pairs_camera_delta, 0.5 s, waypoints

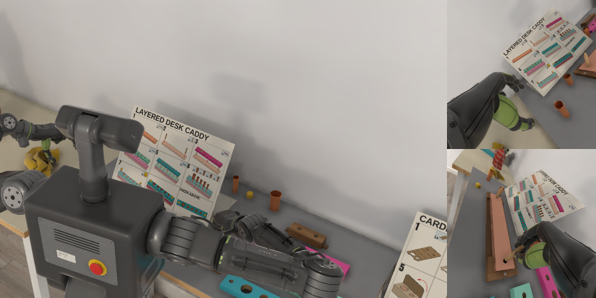R -13 268 1732, -17 67 72, -42 -71 56, 1, tips 16 38 124, 24 58 126, 6 51 124, -10 43 56, -22 42 51. L -529 11 1919, 28 69 67, -80 55 -25, 70, tips 15 -5 124, 24 -89 125, 6 -90 125, -10 -40 66, -21 -39 59. Base. Camera 1300, 4 -82 -57

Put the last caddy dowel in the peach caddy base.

R: position x=+2 y=+1 z=+4 rotation rx=-1.0 ry=-0.4 rz=+0.5 grip=-1 thumb thumb_x=+3 thumb_y=+8 thumb_z=-3 index index_x=-2 index_y=-7 index_z=-2 middle middle_x=+0 middle_y=+0 middle_z=+0 ring ring_x=+0 ring_y=+0 ring_z=-1 little little_x=+1 little_y=-1 little_z=+1 | L: position x=+0 y=+0 z=+0 grip=+1 thumb thumb_x=+0 thumb_y=+1 thumb_z=+0 index index_x=+0 index_y=+0 index_z=+0 middle middle_x=+0 middle_y=+0 middle_z=+0 ring ring_x=+0 ring_y=-1 ring_z=+0 little little_x=+0 little_y=+0 little_z=+0 | base forward=+0 left=+0 turn_left=+0.0
